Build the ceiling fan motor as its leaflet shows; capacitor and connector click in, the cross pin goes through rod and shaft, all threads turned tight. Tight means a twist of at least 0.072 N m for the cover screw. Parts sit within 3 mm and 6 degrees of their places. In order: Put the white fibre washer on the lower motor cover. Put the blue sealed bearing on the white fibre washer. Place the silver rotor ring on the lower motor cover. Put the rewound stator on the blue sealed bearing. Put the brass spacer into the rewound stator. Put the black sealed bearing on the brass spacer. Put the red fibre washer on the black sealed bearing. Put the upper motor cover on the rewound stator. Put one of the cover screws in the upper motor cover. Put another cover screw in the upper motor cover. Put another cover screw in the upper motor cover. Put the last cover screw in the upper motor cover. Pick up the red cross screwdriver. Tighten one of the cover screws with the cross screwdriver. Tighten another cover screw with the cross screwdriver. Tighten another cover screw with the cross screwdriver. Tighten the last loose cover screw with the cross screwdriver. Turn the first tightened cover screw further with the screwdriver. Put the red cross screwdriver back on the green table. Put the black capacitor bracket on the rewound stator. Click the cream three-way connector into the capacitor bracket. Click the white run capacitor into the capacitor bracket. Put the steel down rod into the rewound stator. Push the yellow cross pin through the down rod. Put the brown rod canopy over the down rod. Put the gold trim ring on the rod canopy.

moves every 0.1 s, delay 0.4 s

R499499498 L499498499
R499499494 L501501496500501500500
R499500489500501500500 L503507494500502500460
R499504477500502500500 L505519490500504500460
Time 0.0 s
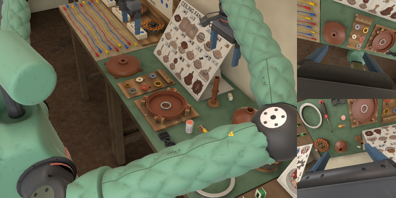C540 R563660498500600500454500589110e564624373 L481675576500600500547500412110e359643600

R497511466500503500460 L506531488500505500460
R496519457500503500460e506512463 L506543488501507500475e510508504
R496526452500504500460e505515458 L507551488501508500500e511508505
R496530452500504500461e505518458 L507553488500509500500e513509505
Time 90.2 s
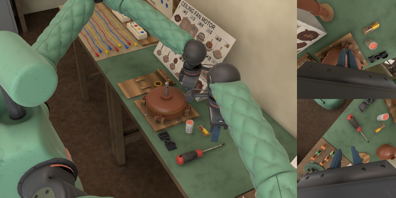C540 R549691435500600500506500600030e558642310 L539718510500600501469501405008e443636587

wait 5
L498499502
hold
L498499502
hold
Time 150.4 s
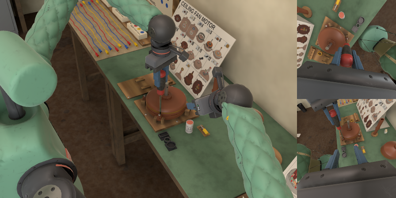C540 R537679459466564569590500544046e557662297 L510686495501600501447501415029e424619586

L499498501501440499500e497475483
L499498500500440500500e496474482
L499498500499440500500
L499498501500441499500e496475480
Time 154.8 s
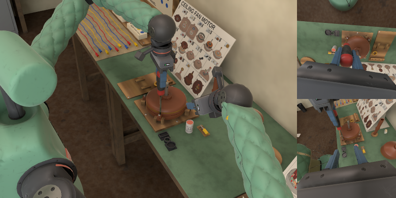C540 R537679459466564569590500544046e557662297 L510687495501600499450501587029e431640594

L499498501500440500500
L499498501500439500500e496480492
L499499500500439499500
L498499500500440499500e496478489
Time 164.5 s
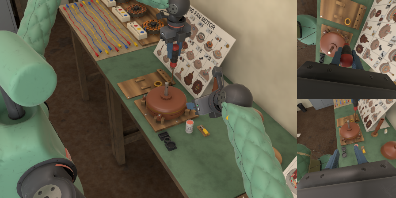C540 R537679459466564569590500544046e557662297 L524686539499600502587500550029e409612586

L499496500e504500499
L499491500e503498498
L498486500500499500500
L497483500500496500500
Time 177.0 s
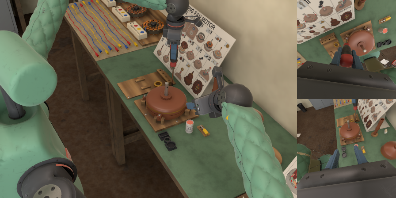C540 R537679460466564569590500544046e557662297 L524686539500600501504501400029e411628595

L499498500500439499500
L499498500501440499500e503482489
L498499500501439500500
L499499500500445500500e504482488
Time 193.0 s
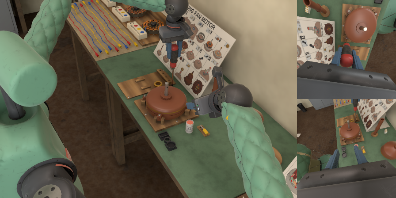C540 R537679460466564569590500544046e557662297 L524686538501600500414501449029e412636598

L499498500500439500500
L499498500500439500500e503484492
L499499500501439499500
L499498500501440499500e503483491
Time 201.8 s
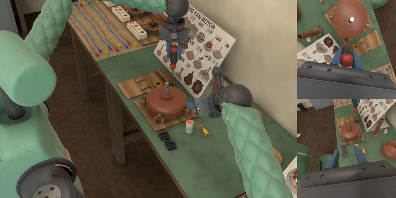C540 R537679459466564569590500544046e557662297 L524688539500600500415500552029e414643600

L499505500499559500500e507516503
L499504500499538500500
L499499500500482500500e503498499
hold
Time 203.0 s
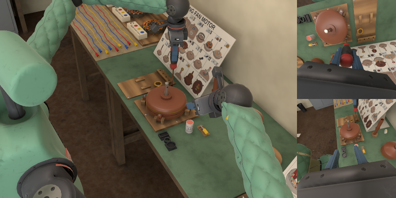C540 R537679460466564569590500544046e557662297 L524688539499600500497500600029e416647601

L499483499500488500500
L500482496500477499500e505488495
L502483493500466499500e506485494
L504486490500456500500e509484493
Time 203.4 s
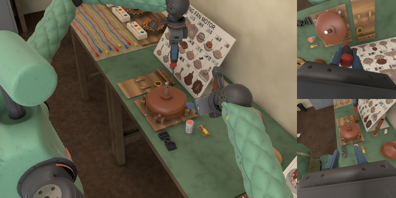C540 R537679460466564569590500544046e557662297 L524685539499600500499500600029e416647601

L505490488499448500500e510485492
L505493488499445499500e509485492
L504494489500443499500e508484492
L504495489500443500500e508482491
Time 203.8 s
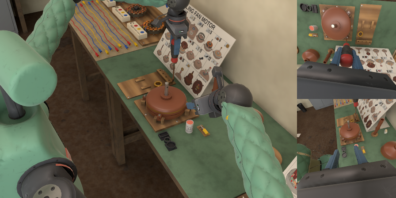C540 R537679460466564569590500544046e557662297 L525679536500600499456500590029e417641599

L504496489499443500500e508484491
L505496489500442499500e508483490
L504497489500441499500e508482490
L504497489500440499500e508481489
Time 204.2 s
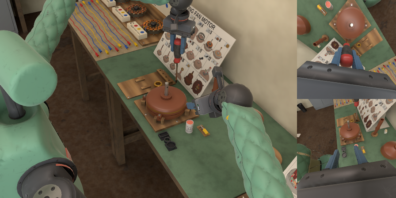C540 R537679460466564569590500544046e557662297 L527677532501600499405501531029e418633595

L504497489499441500500e509481488
L505498490499441500500e510480486
L505499490499441499500e509479485
L504499489500441499500e510478484
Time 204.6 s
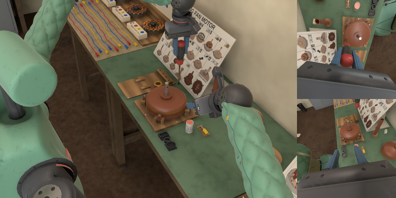C540 R537679459466564569590500544046e557662297 L530676527503600500413502451029e419625591

L504500489500441500500e511477483
L504500489500442500500e512477481
L505501490500440500500e511476480
L504501489500441499500e511476479
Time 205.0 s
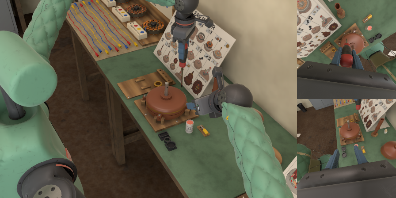C540 R537679459466564569590500544046e557662297 L532676523503600501478501402029e421615585

L504501489500440499500e511475477
L503502489500441499500e511475475
L504503490500442499500e512476474
L504504491500444500500e513476473
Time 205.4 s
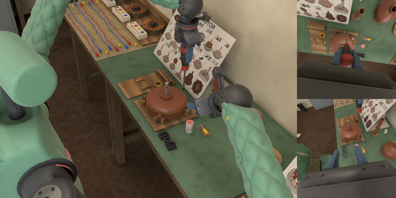C540 R537679459466564569590500544046e557662297 L535677518501600502557501418029e423605577

L504505491500446500500e513478473
L502504493500456499500e513492486
L501504495500468499500e513509504
L500505498500482499500e513519513
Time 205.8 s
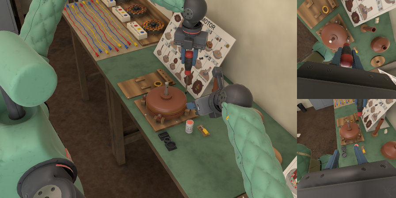C540 R537679459466564569590500544046e557662297 L537679514500600502599501487029e426593566

L499506500499492500500e512519513
L499503500e510513507
Le508507503
hold
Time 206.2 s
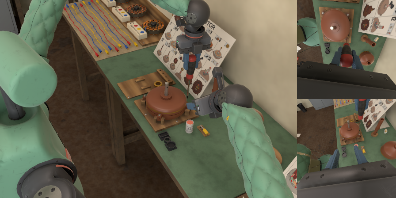C540 R537679459466564569590500544046e557662298 L538681511499600502594500534029e428593565

hold
hold
hold
L500503499
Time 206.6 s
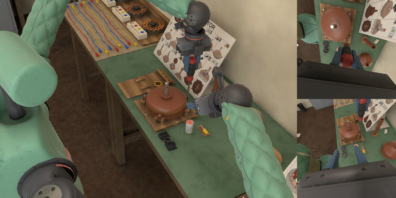C540 R537679459466564569590500544046e557662297 L538682511499600501593501536029e429596567

L501506496
L501509496
L500508498499499499500
L499507500
L498504500
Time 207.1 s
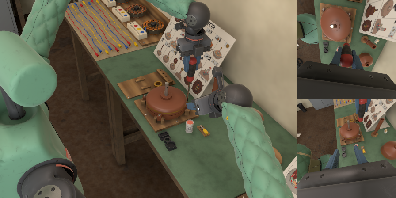C540 R537679459466564569590500544046e557662297 L539684510499600501593501536029e430596567

L499503500
hold
hold
L499503500500525500500e508516511
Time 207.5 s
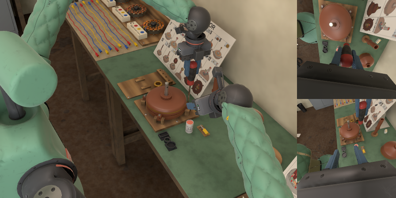C540 R537679459466564569590500544046e557662297 L539687510499600501593500537029e431597567

L499503500500550500500e510527519
L499503501499564500500e510533524
L499503501498564500500
L499503501499563500500e509532520
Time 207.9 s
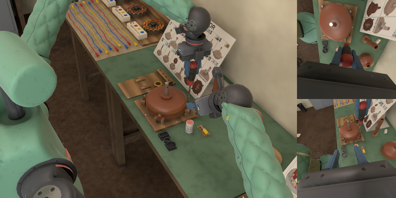C540 R537679459466564569590500544046e557662298 L539687509499600501596501527029e432598568

L499503500499562499500
L499503500499560499500e509528515
L499502500499561500500
L499502500499561500500e509527513
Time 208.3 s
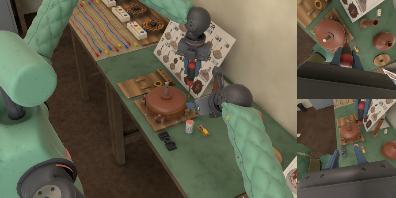C540 R537679460466564569590500544046e557662297 L539687510499600501581501441029e434610576

L499502501499561500500e508527512
L499502500499562499500
L499502500499561499500e508526510
L499502501499560500500
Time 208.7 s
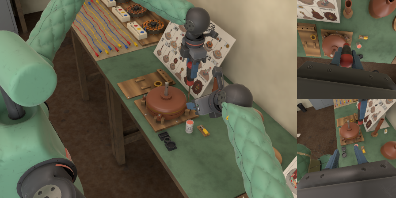C540 R537679459466564569590500544046e557662297 L539687509500600501511501401029e436619582

L499502501499560500500e508524509
L499502501499561500500
L499502500499560499500e507522507
L499502500499560499500
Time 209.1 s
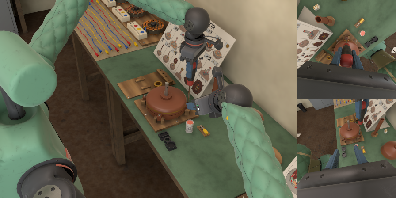C540 R537679459466564569590500544046e557662297 L539687509500600501432501427029e438628586

L499502500499562499500e508522505
L499502501499560500500
L499503501499560500500e507521505
L499503500499560500500
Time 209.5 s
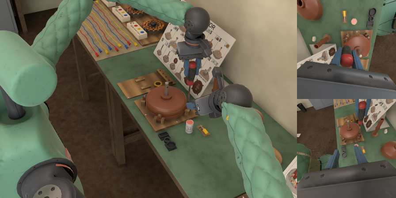C540 R537679459466564569590500544046e557662297 L539687510500600500400500504029e440636588

L499503500499562500500e508521504
L499501501499554500500
L499497501
L499494500499501499500e502501499
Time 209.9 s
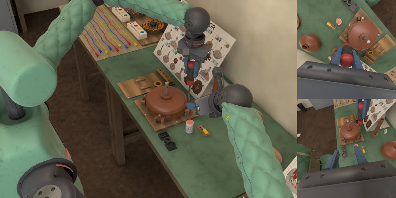C540 R537679459466564569590500544046e557662297 L539687510499600500437499578029e442642590

L499493500500471499500e499490497
L498495500500451499500e497487497
L498497500500441499500e498487496
L498499500500441499500
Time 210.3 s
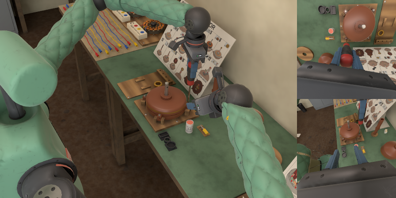C540 R537679460466564569590500544046e557662297 L539686510499600500476500597029e443646591

L499498500500439499500e499486495
L499498501500440500500
L499498501500439500500e499482493
L499499500500440500500
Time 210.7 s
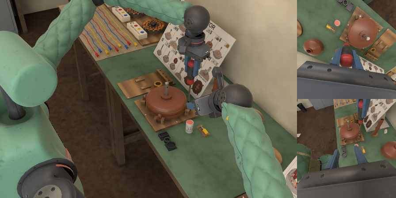C540 R537679459466564569590500544046e557662297 L539686509501600500416501554029e441639589

L499498500500440499500e499482492
L499498500500440499500
L498498500500440500500e499482491
L498499501500440500500
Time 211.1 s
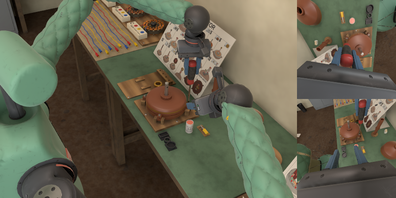C540 R537679459466564569590500544046e557662297 L539686510501600500404500472029e439632587

L499498501500439499500e500481490
L499498501500440499500e500480489
L499498500500439499500
L498499500500440500500e501481487
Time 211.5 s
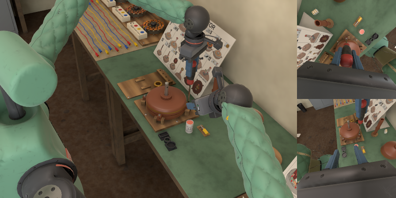C540 R537679459466564569590500544046e557662297 L539686510501600500458501409029e437624584

L499498500500439500500
L499497501500440499500e500478484
L498498501500439499500
L498498500500439499500e500476481
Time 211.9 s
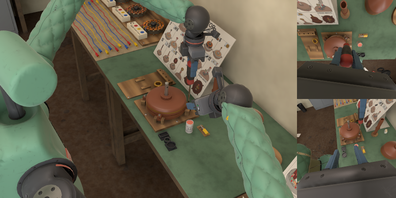C540 R537679459466564569590500544046e557662297 L539686510500600501542501409029e435615580

L498499500500440500500
L499499501500446500500e502477480
L499504501500466500500
L498506501
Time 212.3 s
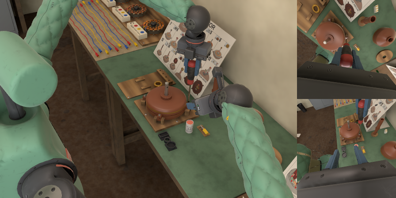C540 R537679459466564569590500544046e557662297 L539686510500600501596500472029e432605573

L498506501
L498502501500500499500
hold
L499502500
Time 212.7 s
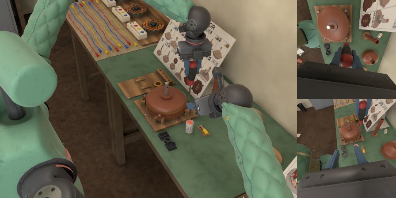C540 R537679459466564569590500544046e557662297 L539687510499600501597501523029e432598568

L500503500500506500500
L500503500500528500500
L499503501500550500500e510527519
L499503501499561500500
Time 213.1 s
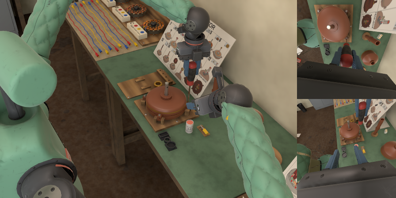C540 R537679459466564569590500544046e557662297 L539687510500600501597500523029e431598568

L499503501499563500500e510532520
L499503501499563500500e510530517
L499503501500562499500
L499503500500562499500e510529515
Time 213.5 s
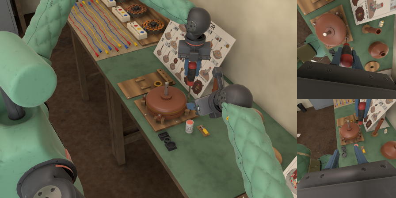C540 R537679459466564569590500544046e557662298 L539687510499600501595501467029e433606574

L499503500500561499500
L499503501499561500500e509527512
L499503501499561500500
L499503500499562499500e509526510
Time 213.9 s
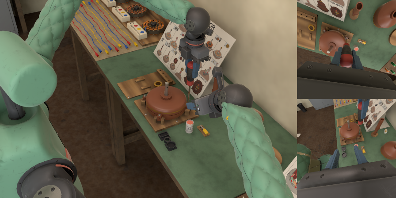C540 R537679459466564569590500544046e557662297 L539687510500600501536501407029e435616580

L499503500499562499500
L499503501499563499500e508525509
L499503501499562499500
L499503500499561499500e508524507
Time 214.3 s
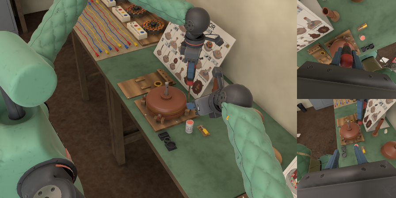C540 R537679459466564569590500544046e557662297 L539687510500600501454501411029e437625584

L499503500499562499500
L499503500499562500500e509523506
L499503501499561500500
L499503501499562499500e508522505
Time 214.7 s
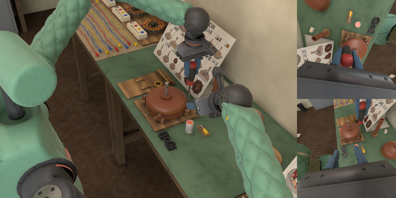C540 R537679459466564569590500544046e557662297 L539687510500600500403500477029e439633587

L499503501499561499500
L499503501499562500500e508521504
L499503501499561500500
L499502501499553500500e506518503
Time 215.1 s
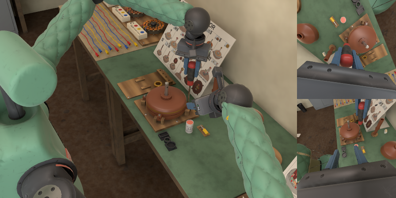C540 R537679459466564569590500544046e557662297 L539687510499600500418499558029e441640589

L499498501499528499500
L499494500499499499500
L499494500500469499500e500493498
L498495500500450499500e498488497
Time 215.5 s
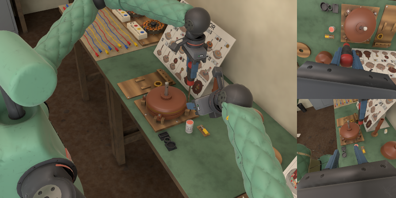C540 R537679459466564569590500544046e557662297 L539687510499600500486499599029e444646591

L498497500500441499500e497486497
L498498500500441499500
L499498501500439500500e499486495
L499499501500439500500
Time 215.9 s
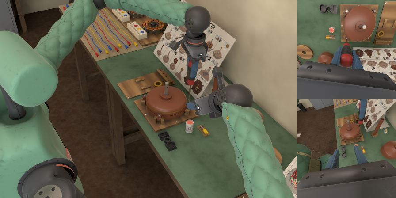C540 R537679459466564569590500544046e557662297 L539686510500600500456500590029e442643590

L499498500500440500500e499484494
L499499500500439499500
L499498500500439499500e498482493
L498499501500440500500
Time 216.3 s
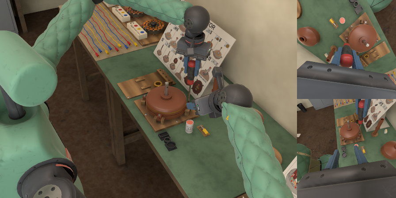C540 R537679459466564569590500544046e557662297 L539686510500600500404500527029e440636589

L499498500500440500500e500482491
L499498501500439500500
L499498500500439499500e500480489
L498498501500440500500
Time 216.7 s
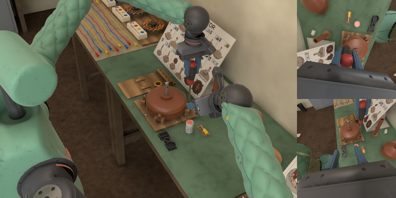C540 R537679459466564569590500544046e557662297 L539686510501600500417501445029e438629586

L498498500500440500500e500479488
L499498501500439500500
L499498500500439499500e500478485
L499499501500439499500
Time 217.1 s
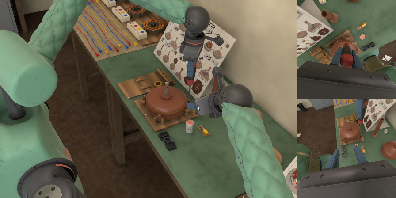C540 R537679459466564569590500544046e557662297 L539686510501600500487501401029e436620583

L498498501500439499500e500477483
L498498501500441500500
L498498500500440500500e502475480
L498500500500447500500
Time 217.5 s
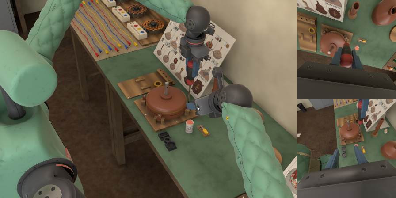C540 R537679459466564569590500544046e557662297 L539686510500600501567500426029e433611577

L499504500501468499500
L499507501
L499505501
hold
